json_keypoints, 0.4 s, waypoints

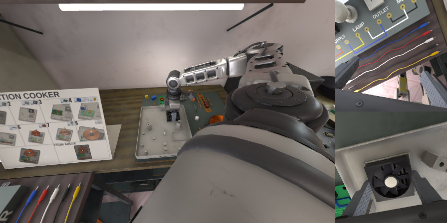R 329 -417 843, 0 0 -100, -68 74 0, 69. L 403 295 1081, 0 0 -100, 0 -100 0, 110. Base. Head -52 45. Camera 90 -64 1287, 44 -56 -71, -79 -62 0
{"right": {"points": [328.9, -416.6, 962.7, 359.0, -449.8, 842.8, 298.7, -384.0, 842.7]}, "left": {"points": [403.4, 295.3, 1200.9, 403.3, 230.0, 1081.0, 403.3, 360.0, 1080.8]}, "base": [0.0, 0.0, 0.000], "head": [-0.908, 0.785]}

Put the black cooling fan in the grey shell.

{"right": {"points": [328.9, -416.7, 965.7, 364.0, -455.4, 845.8, 293.6, -378.5, 845.6]}, "left": {"points": [403.4, 295.2, 1201.0, 403.4, 230.0, 1081.1, 403.4, 360.0, 1080.9]}, "base": [-0.3, 0.0, 0.000]}
